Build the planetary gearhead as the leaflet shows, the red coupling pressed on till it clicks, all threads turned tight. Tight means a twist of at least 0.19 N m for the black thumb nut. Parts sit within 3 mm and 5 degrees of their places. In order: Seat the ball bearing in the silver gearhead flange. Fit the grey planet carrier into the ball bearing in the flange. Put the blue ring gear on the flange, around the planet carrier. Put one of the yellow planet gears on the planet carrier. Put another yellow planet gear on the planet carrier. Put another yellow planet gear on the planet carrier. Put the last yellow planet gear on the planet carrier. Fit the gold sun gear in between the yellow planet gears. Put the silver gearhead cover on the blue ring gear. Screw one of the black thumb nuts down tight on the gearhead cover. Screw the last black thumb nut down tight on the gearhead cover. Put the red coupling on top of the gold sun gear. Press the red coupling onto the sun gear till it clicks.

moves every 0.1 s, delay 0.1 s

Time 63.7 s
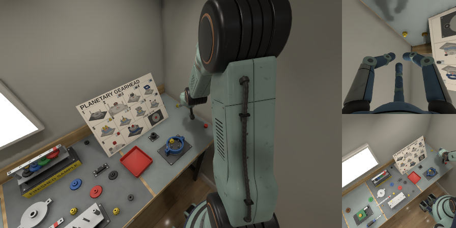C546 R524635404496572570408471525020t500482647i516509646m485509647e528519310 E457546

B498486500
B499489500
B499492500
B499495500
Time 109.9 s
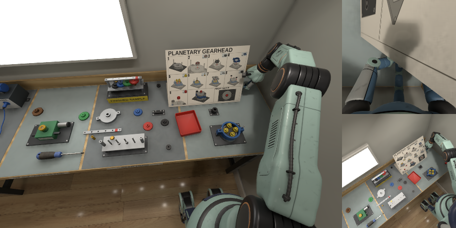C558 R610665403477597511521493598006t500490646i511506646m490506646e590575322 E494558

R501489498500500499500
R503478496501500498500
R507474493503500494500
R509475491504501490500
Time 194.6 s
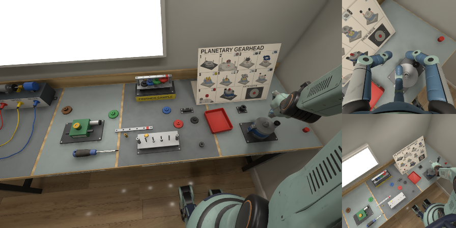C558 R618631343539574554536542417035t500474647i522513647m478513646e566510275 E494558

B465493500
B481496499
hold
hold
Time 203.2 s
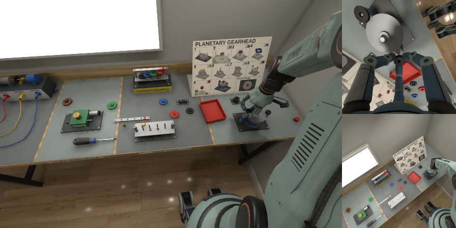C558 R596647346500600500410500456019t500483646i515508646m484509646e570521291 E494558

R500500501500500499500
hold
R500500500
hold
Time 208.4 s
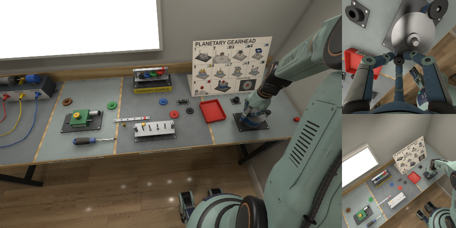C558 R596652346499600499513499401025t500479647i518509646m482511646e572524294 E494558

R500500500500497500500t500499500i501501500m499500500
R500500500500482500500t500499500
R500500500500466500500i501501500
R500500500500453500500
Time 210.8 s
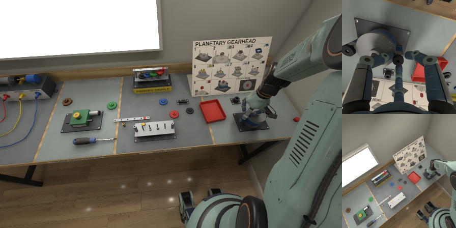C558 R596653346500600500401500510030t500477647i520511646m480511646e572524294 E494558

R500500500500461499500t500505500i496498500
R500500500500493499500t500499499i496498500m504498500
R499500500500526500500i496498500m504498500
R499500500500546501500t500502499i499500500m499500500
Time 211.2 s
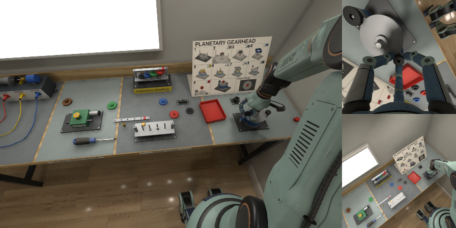C558 R596652346500600500407500462022t500480647i517509647m484509646e572524294 E494558

R500500500500555501500t500508498i495498497m503497498
R501500500500559501500t500512496i490496494m508494495
R500500500500558501500t500513495i486493493m513491493
R499500500500558500500i488493493
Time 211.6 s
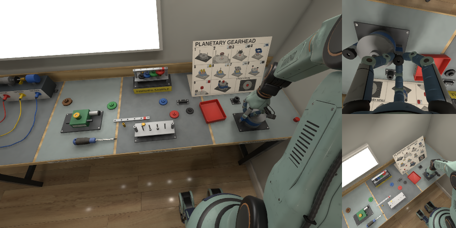C558 R596653346500600500408500539020t500481647i515509646m485509646e572524294 E494558

R499500500500560500500
R499500500501559501500i489493494
R500500499501559501500
R499499499500559501500
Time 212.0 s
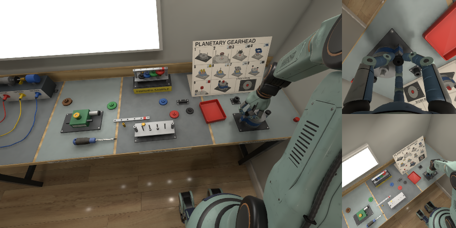C558 R596653346500600500472500596019t500481647i514509646m485509646e572524294 E494558

R499500500500559501500
R499500500500559501500
R499499499500559501500i489492494m513490492
R499500500500559501500
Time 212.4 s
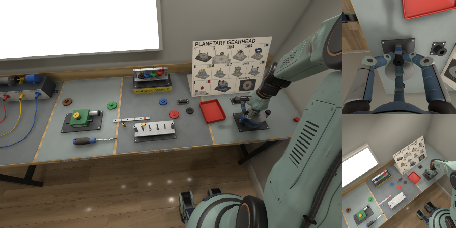C558 R596653346500600500557500582019t500482646i514509646m485509647e572524294 E494558

R499500500501559501500
R499499500501559501500
R498499500500559501500
R498500500500560501500
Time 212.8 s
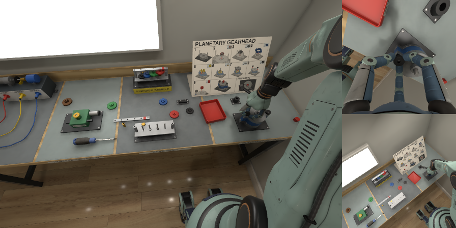C558 R596653346500600500600500508019t500482646i515509646m485510646e572524294 E494558

R499500500500558500500
R499499500500558500500
R498499500500558501500t500507497i490493495m509492495
R499499500501551501500t500502499i496498498m503497498
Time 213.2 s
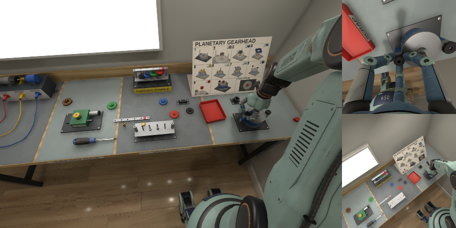C558 R596653346500600500568500427019t500483646i515509646m486510646e572524294 E494558

R499500500501541500500t500499500i500501500m499500500
R499500501500524500500t500497500i502502500m497501500
Rt500496500i503502500m496502500
R499500500500501500500
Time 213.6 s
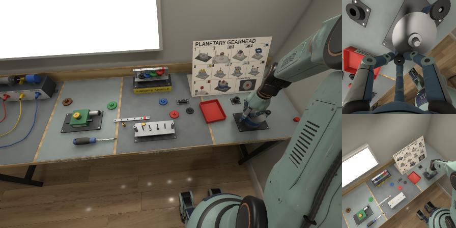C558 R596653346500600500514500401023t500480647i518510647m485511646e572524294 E494558

Rm498501500
Ri500501500
R501500500500497500500
R501500500500483500500
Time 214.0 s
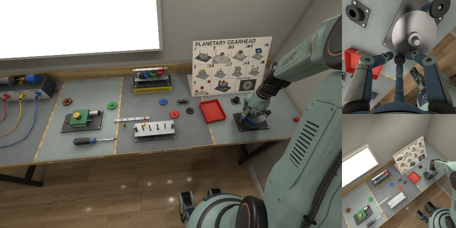C558 R595653346500600500513500401029t500477647i520512647m482512646e572524294 E494558

R500500500500466500500m499500500
R500500500500453499500i501500500
R500500500500446499500
R500500500499442499500
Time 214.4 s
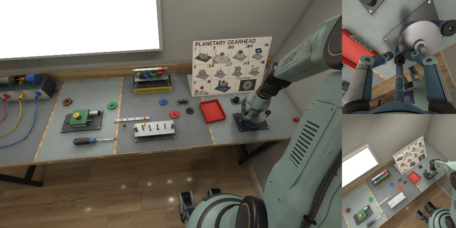C558 R596653346500600500556500417029t500477647i519512647m481512646e572524294 E494558

R500500500499440499500
R500500500500441500500t500499500m499499501
R500500500500441500500
R500500500500441499500
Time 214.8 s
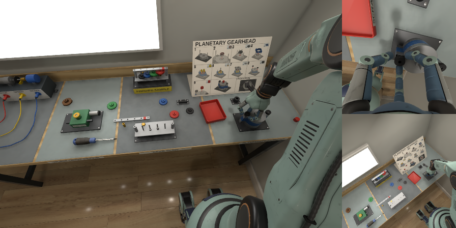C558 R596653346500600500600500491030t500477647i520512647m480512646e572524294 E494558

R500500500500442499500
R500500500499441499500
R500500500499441499500m500501500
R500500500500441500500
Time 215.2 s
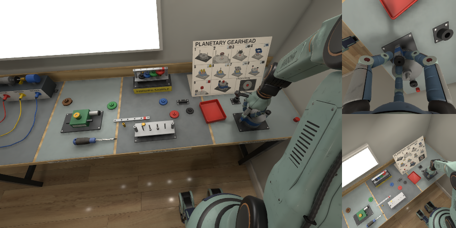C558 R596652346500600500570500572031t500476647i520512647m480511647e572524294 E494558

R500500500500442500500
R500500500500441499500
R500500500499441499500
R500500500499441499500
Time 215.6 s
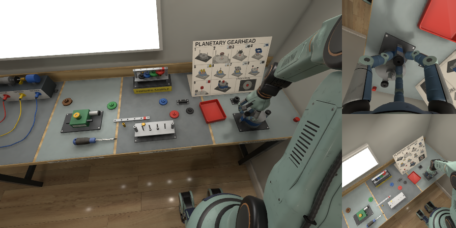C558 R596653346500600500488500599031t500476647i520512647m480512647e572524294 E494558

R500500500500441499500
R500500500500441499500
R500500500500441499500
R500500500499442500500
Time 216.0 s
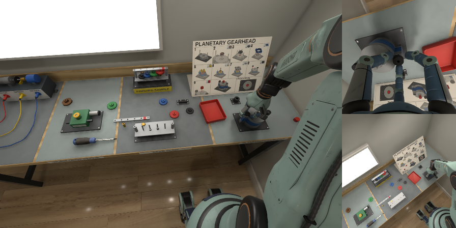C558 R596652346500600500415500552031t500476647i520512647m480512647e572524294 E494558

R500500500499443499500t500505500i495497500m505497500
R500500500500449499500
R500500500500461500500t500505500i495497500m505496500
R500500500500494500500t500501500i495497500m505496500
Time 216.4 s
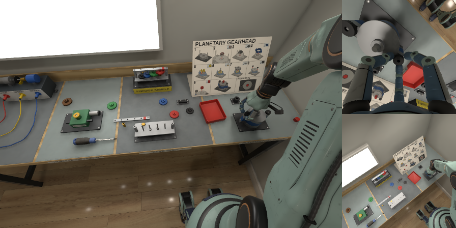C558 R596652346500600500404500470024t500479647i517510647m483510647e572524294 E494558

R500500500500526500500t500500499i499499499m503498499
R499500500500545500500t500506498i494496497m506496497
R500500500501555501500t500511496i489494494m510493494
R500500500501558501500t500514494i485493492m514491491
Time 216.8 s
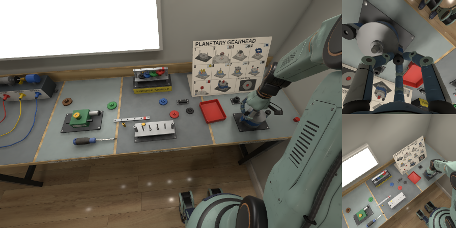C558 R596652346500600500400500495021t500480647i516508647m486509647e572524294 E494558

R500500500500559501500
R500500500500558501500
R499500500500559501500t500511495
R499499499500558501500m513490492
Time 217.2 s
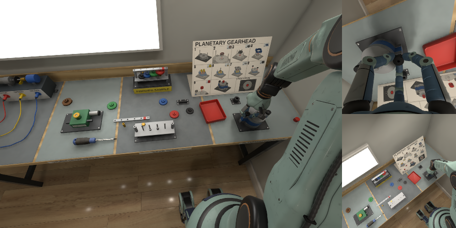C558 R596653346500600500433500575019t500481647i515508646m486509647e572524294 E494558

R499499499500558501500
R499500499500560501500
R499500499500560501500
R499500499500559501500
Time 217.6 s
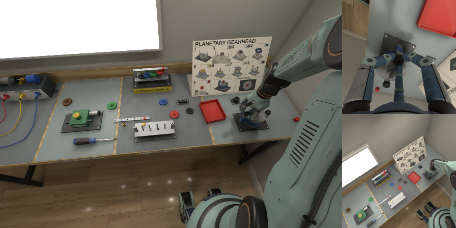C558 R596653346500600500516500599019t500482646i514509646m485509647e572524294 E494558

R499500499500558501500
R499500499500558501500
R498500500500559501500
R498500500500559501500
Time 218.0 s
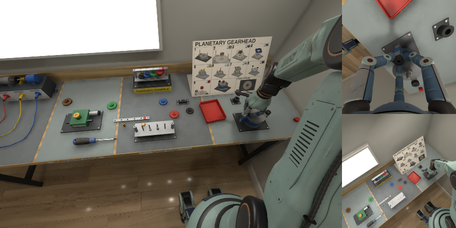C558 R596653346500600500587500549019t500482646i514509646m485510647e572524294 E494558

R498499500501558500500
R498499500501559500500
R498499500500559501500
R499499500500558501500
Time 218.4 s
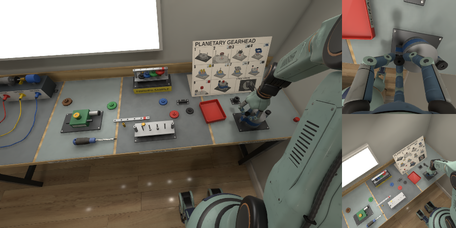C558 R596653346500600500593500463019t500483646i515510647m486510647e572524294 E494558

R499499500501559501500t500507497i489493495m510491494
R498499500501552500500t500503499i496498498m503497498
R499499500500542500500t500499500i501501500m499501500
R499500501500524501500t500497500i502502500m497502500
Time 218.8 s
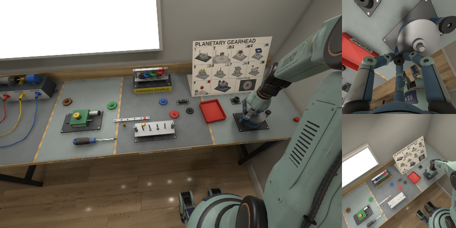C558 R596653346500600500534500406020t500482647i516509647m486510647e572524294 E494558

R499500500500508501500t500496500i503503500m495502500
Rt500497500
R500500500
R500500501500497500500
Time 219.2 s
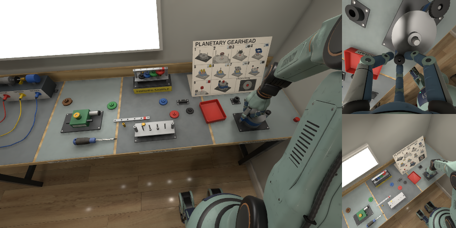C558 R595653346499600500513500401028t500478647i519512647m482512647e572524294 E494558

R500500500500483499500m499500500
R500500500500466499500
R500500500500453500500t500499500m499499500
R500500500500445500500i500499500
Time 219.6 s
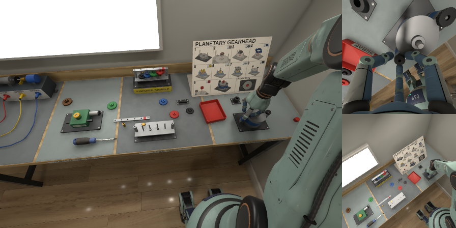C558 R595652346500600500538500408030t500478647i520512647m481513647e572524294 E494558

R500500500500442499500
R500500500500442499500
R500500500500442499500
R501500500500441499500
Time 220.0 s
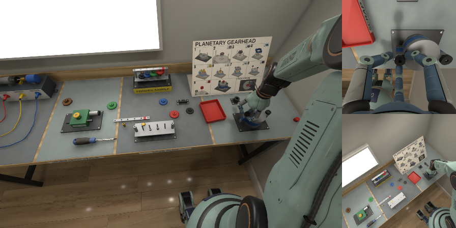C558 R595653346500600500595500469030t500477647i520512647m480512647e572524294 E494558

R500500500499440500500
R500500500499442500500
R500500500500441499500
R500500500500442499500
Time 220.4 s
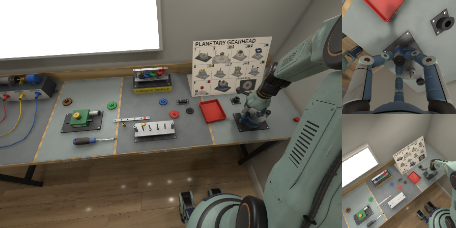C558 R596653346500600500584500555030t500477647i520511647m480512647e572524294 E494558

R500500500500441499500
R500500500500441499500
R500500500499441499500
R500500500499441499500
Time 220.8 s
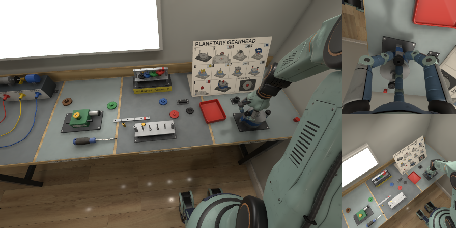C558 R596653346500600501510499599030t500477647i520511647m480512647e572524294 E494558

R500500500500442500500
R500500500500441500500
R500500500500441499500
R500500500500442499500
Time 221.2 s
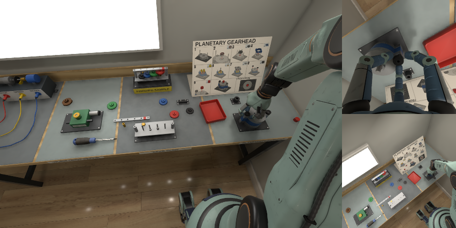C558 R596652346499600500428499570030t500477647i520511647m480512647e572524294 E494558

R500500500500442499500
R500500500500443499500t500505500i495497500m505497500
R500500500499448499500
R500500500500461499500t500505500i494497499m505497500
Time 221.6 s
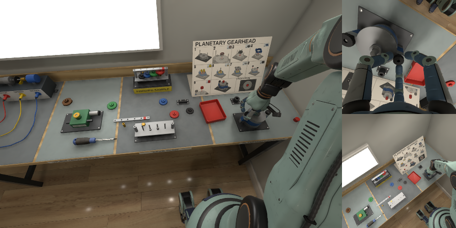C558 R596653346500600500401500489028t500478647i519511647m481511647e572524294 E494558

R499500500500493500500t500499500i494497500m505497500
R499500500500526500500t500502499i498498499m501499499
R500500500500546500500t500506498i494496497m506496497
R500500500500555501500t500511495i488495493m510494494
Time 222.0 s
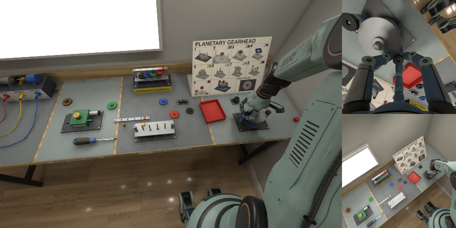C558 R595652346500600500403500476021t500479647i516508648m485509647e572524294 E494558

R500500500500558501500t500513494i485493491m514491492
R500500500500559501500i486493492
R500500500501559500500
R500500500500559500500
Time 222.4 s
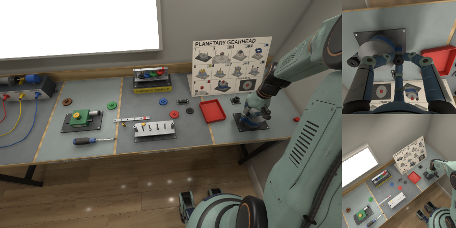C558 R596653346500600500418500557019t500481646i514508646m485509647e572524294 E494558

R499499500500558501500
R499499499500559501500
R499500499501559501500
R499500499501559501500
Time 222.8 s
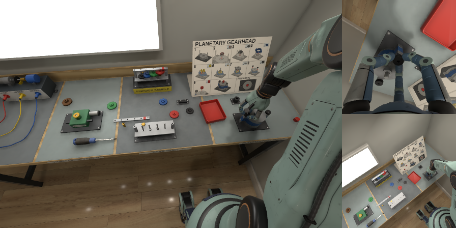C558 R596653346500600500493500600019t500481646i514508646m485509647e571524294 E494558

R499499499500560501500
R499499499500559501500
R499499500500558501500
R498499500500559501500t500510496m513489492
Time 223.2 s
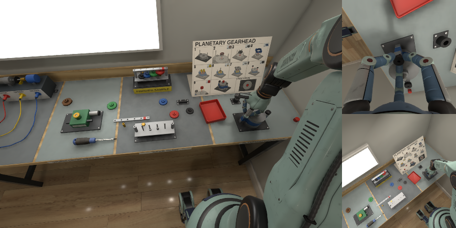C558 R596653346500600500573500568019t500482646i514509646m485510647e572524294 E494558

R498499500501559501500
R498499500501560501500
R499499500500559501500
R499499500500559501500
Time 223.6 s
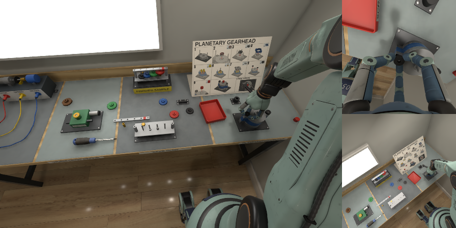C558 R596653346500600500599500485019t500483646i515510647m485510647e572524294 E494558

R498499500500558501500
R498499500501558500500t500507497i489493495m510491494
R499499500501552500500t500502499i496498498m503497498
R499499500500542501500t500499500i500501500m499501500
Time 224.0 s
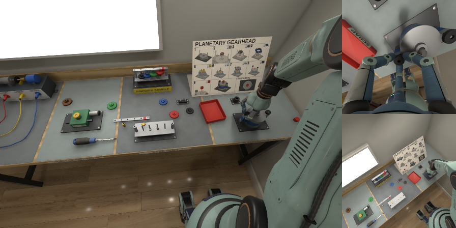C558 R596653346500600500550500414019t500482646i515509647m486510646e572524294 E494558

R499500501500525501500t500497500i502502500m497502500
Rt500496499i503503499m495502500
R499500500t500497500
hold
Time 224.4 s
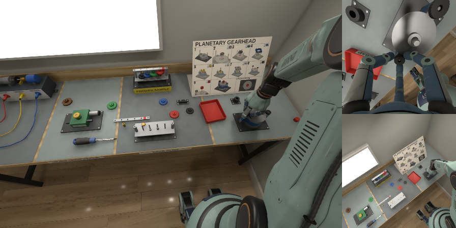C558 R596653346500600500513500401026t500479646i518510647m483512647e572524294 E494558

R500500500500497500500i501501500
R500500500500483500500m499500500
R500500500500466499500
R500500500500453499500t500499500
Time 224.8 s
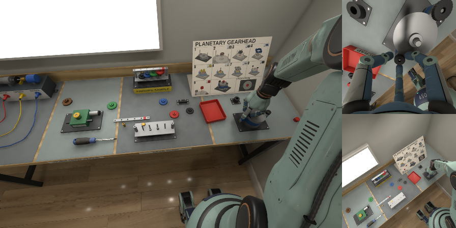C558 R595653346499600500524500403030t500477647i520512646m481512647e572524294 E494558

R500500500500444499500
R500500500500442499500m500499500
R500500500499442499500i500499500
R500500500499442500500
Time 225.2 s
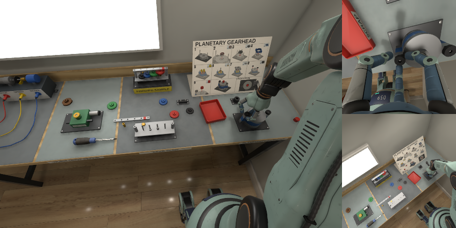C558 R595653346500600500586500449030t500477647i520512646m480512647e572524294 E494558

R500500500500441500500
R501500500500440499500
R500500500500442499500
R500500500499441499500
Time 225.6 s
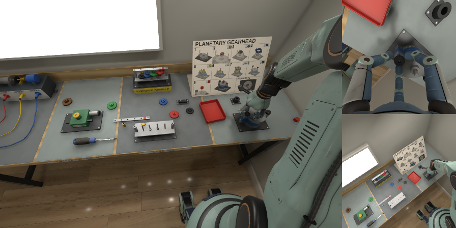C558 R596653346500600500594500535030t500476647i520511646m480511647e572524294 E494558

R500500500499441499500
R500500500500442500500
R500500500500442500500
R500500500500441499500
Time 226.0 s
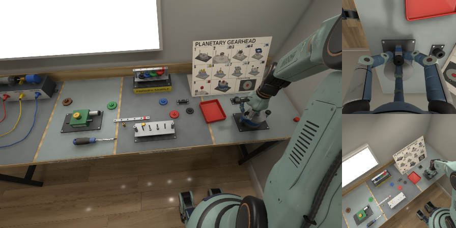C558 R596653346500600500532500595030t500476647i520511646m480511647e572524294 E494558

R500500500500441499500
R500500500499441499500
R500500500499442499500
R500500500500442499500
